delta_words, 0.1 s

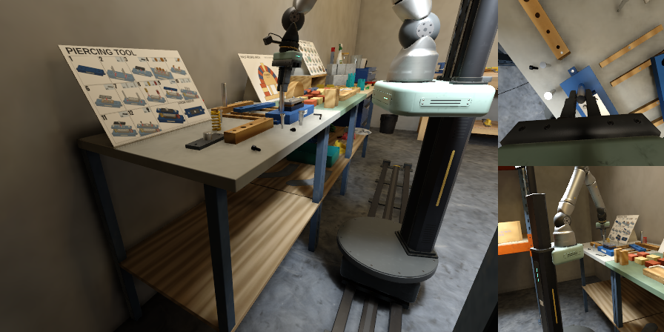R 120 77 940, -15 98 -9, -51 0 86, 17. Base. Camera 1020, -1 38 93, 100 3 0

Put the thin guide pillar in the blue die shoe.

R down 1 tipaway 0 open 28
